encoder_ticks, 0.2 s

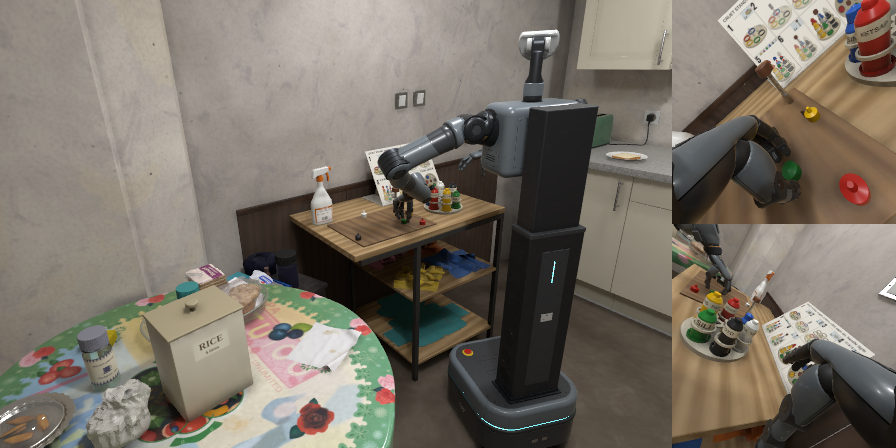R joints 55 26 -22 39 92 -72 -77, 707 -161 135, 7 28 -96, 26 92 29, 96, tips 17 -13 122, 29 106 123, 6 107 125, -18 107 121. L joints -3 74 -48 120 0 -51 90, 433 321 38, 0 0 -100, -97 -26 0, 36, tips 17 -20 124, 26 -72 125, 6 -73 124, -13 -40 67. Torso joints 744. Base. Camera -1325 985 762, 91 -18 -37, -21 -98 -5
2673,2346,1798,2488,3095,1230,1167,96,17,-13,122,29,106,123,6,107,125,-18,107,121,2009,2892,1507,3415,2051,1472,3074,36,17,-20,124,26,-72,125,6,-73,124,-13,-40,67,744,0,0,2048

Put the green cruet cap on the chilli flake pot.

2673,2345,1798,2487,3095,1230,1166,95,17,-13,122,29,106,123,6,107,125,-18,107,121,2012,2875,1497,3394,2037,1480,3077,28,17,-24,124,25,-66,125,6,-68,124,-13,-40,67,745,0,0,2048
